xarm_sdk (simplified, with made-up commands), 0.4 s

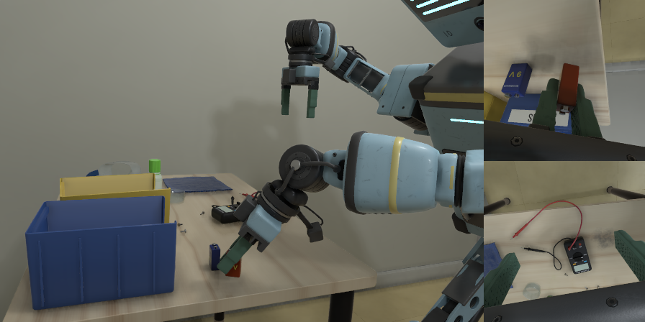R 341 -425 1004, 0 0 -100, 0 100 0, 110. L 689 -108 766, 47 -34 -81, 58 81 0, 16. Camera 945 427 1047, -45 -87 -18, -89 45 4
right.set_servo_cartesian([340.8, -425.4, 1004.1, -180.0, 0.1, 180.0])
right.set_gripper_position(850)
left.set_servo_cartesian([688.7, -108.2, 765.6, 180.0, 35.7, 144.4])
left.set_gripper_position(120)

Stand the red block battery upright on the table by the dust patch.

right.set_servo_cartesian([340.8, -425.3, 1003.8, -180.0, 0.0, 180.0])
left.set_servo_cartesian([667.6, -104.0, 765.5, 179.9, 35.8, 144.4])
left.set_gripper_position(1)
